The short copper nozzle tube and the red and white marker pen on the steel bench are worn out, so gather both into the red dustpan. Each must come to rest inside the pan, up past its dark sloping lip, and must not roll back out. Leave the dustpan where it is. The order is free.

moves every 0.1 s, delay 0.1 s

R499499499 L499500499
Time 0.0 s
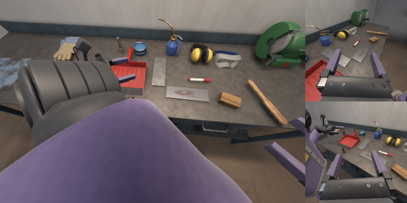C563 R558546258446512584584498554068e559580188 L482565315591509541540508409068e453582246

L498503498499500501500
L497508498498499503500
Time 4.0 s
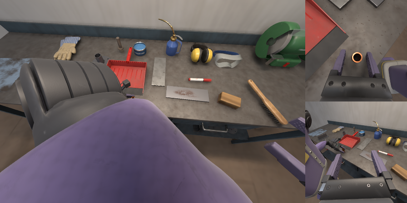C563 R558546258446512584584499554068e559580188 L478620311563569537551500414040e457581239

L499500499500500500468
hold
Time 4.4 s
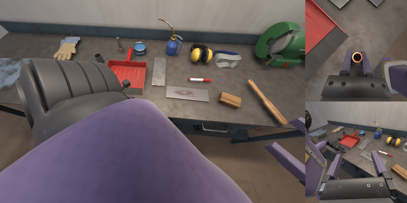C563 R558546258446512584584499554068e559580188 L478620311563569537551500414020e457581239

hold
L498493503500499500500
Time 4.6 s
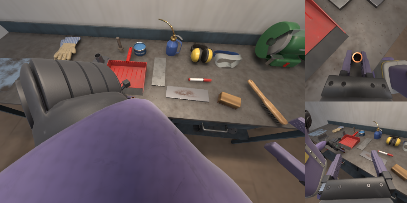C563 R558546258446512584584499554068e559580188 L478620311563569537551500414020e457581239

L495484507500497500500
L490473514501494500500
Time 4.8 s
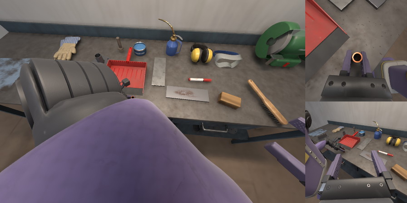C563 R558546258446512584584499554068e559580188 L477618312562569538552500415020e457581239

L486467521501491499500
L484470526500487499500
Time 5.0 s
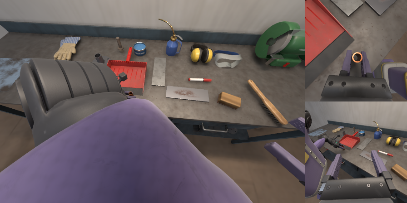C563 R558546258446512584584499554068e559580188 L475612316560569541557500418020e455581240

L482477529500484500500
L481485529501482500500
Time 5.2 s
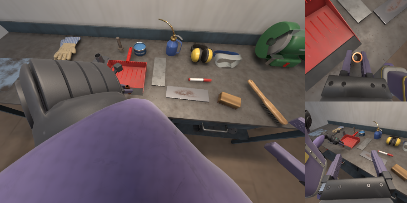C563 R558546258446512584584498554068e559580188 L471606322555569547565499424020e453582244

L482491527501481500500
L482495525501481500500
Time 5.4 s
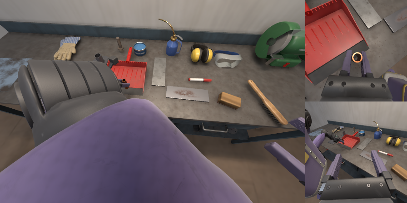C563 R558546258446512584584499554068e559580188 L467603328548568554575500434020e452583248

L483497524501482500500
R499500499 L483499524500482500500
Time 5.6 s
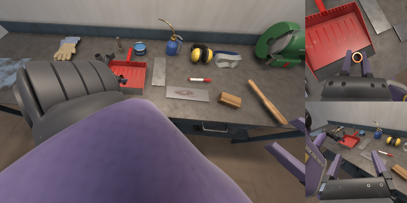C563 R558546258446512584584499554068e559580188 L463602334541568561583500445020e453584251

L482500524500481500500
L482501525501481501500
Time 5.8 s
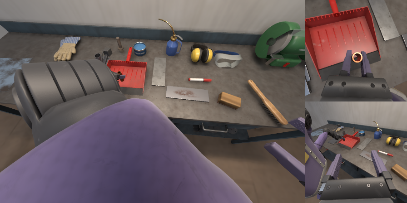C563 R558546258446512584584498554068e559580188 L460602339532568566590499457020e455585255

L481502525501482501500
L480506527500482500500
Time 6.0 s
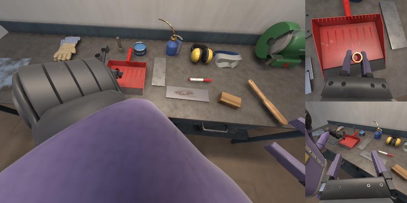C563 R558546258446512584584498554068e559580188 L456602345522568570595500470020e457587259

L480510529500483500500e520505529
L483512524500487501500e523505528
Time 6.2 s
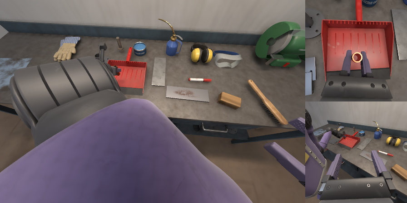C563 R558546258446512584584498554068e559580188 L451604351513568572598499482020e458588264

L487511517500492501500e518502522
L493506509500496501500e510501512
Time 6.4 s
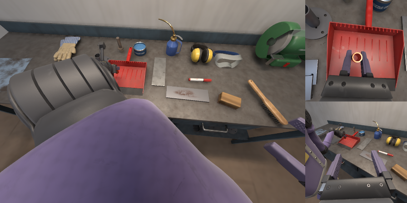C563 R558546258446512584584499554068e559580187 L448607356507568573600499491020e463588270

Le505500504
L499500498
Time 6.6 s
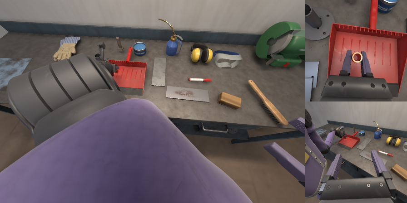C563 R558546258446512584584499554068e559580187 L446608358505568573600500493020e465589273

hold
L500501500
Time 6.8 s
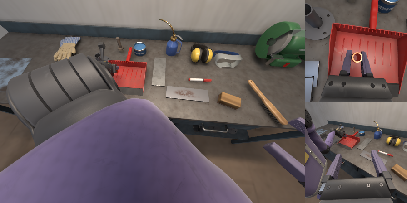C563 R558546258446512584584498554068e559580188 L446608358505568573600500493020e466589273

L501508502
L501516504
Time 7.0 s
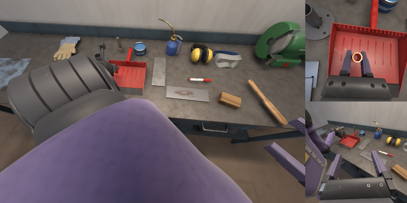C563 R558546258446512584584498554068e559580188 L446609358505568573600500493020e466589273

L501520505
L501519505501499500500
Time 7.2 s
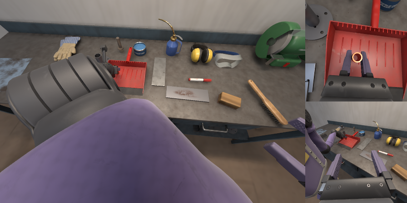C563 R558546258446512584584499554068e559580188 L447614359505568573600500493020e466589274

L501514504
L500508502500500500500
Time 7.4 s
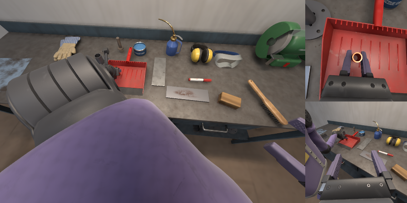C563 R558546258446512584584499554068e559580187 L447618361505568573600500494020e467589275

L500503500
hold
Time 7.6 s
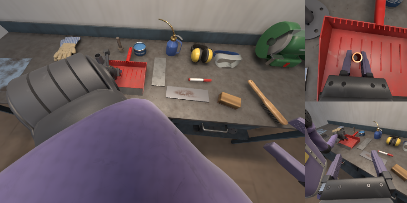C563 R558546258446512584584499554068e559580187 L447619361505568573600500494020e467589275

L500500498
hold
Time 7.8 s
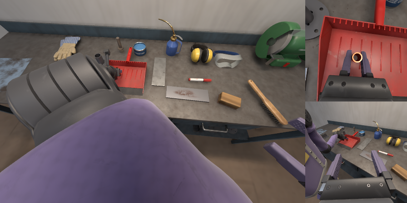C563 R558546258446512584584498554068e559580188 L447619361505568573600500494020e467589275

L499500499500500500526
hold
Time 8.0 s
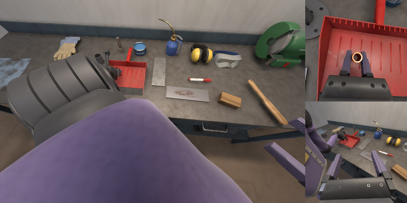C563 R558546258446512584584499554068e559580188 L447619361505568573600500494020e467589275

hold
hold
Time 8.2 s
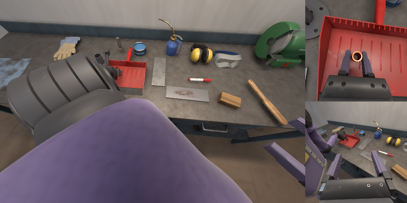C563 R558546258446512584584499554068e559580188 L447619361505568573600500494032e467589275

hold
L500499498
